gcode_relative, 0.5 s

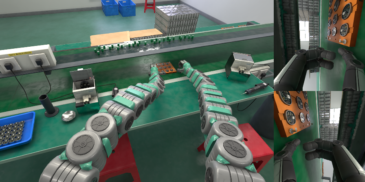R 1089 -288 72, 94 31 -15, 14 5 99, 23, tips 0 -61 147, 12 -21 106, -12 -21 106. L 1025 -69 72, 99 7 -15, -15 -1 -99, 22, tips 0 60 147, 12 21 107, -12 21 107. Camera 32 4 749, 72 4 -69, 5 -100 0

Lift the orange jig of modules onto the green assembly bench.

T1 G91 G1 X-8.4 Y16.5 Z7.1 A0.0 B0.0 C0.0 S28.7
T2 G91 G1 X-0.8 Y-11.6 Z7.0 A0.0 B0.0 C0.0 S28.6
